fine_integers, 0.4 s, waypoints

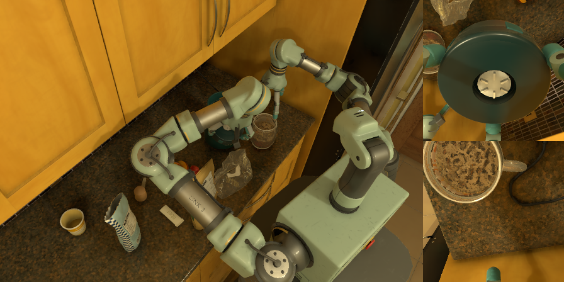R 532 -330 1098, 3 10 -99, 89 -46 -2, 142, tips 0 -82 146, 71 41 147, -71 41 146. L 428 -10 1279, 41 -11 -91, 21 98 -2, 97, tips 0 57 147, 48 -28 146, -49 -28 146. Base. Camera -81 502 2105, 47 -41 -78, -65 -76 1
53215,-33019,109802,-26230,-15959,-1157,14210,0,-8231,14633,7081,4110,14664,-7129,4126,14648,42808,-1047,127874,2860,26917,-943,9711,0,5731,14676,4847,-2810,14634,-4870,-2832,14631,0,0,0

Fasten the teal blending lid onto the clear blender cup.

55894,-28044,109747,-25515,-17056,-1187,14210,0,-8222,14638,7092,4109,14657,-7194,4140,14673,42885,-1078,127878,2862,26925,-949,8251,-100,2748,14335,1247,-910,13734,-1070,-532,13531,-5,-219,-648
